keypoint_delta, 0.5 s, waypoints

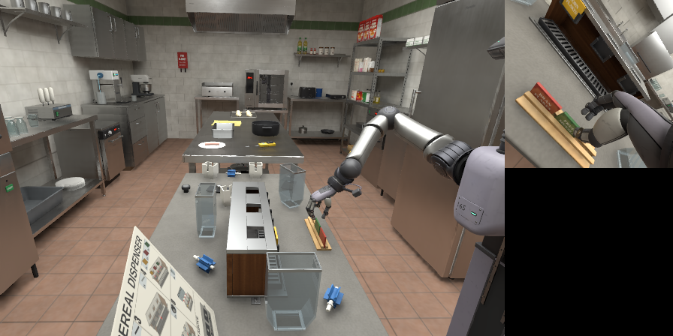R 247 488 892, 0 100 0, -100 0 -4, 23, tips 12 22 104, 20 57 105, 6 57 105, -9 34 55. Base. Camera 563, 1 33 94, 100 -2 0

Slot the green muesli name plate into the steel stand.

R498524500504500500496500500t500500500i500500500m500500500r500500500 B499501500
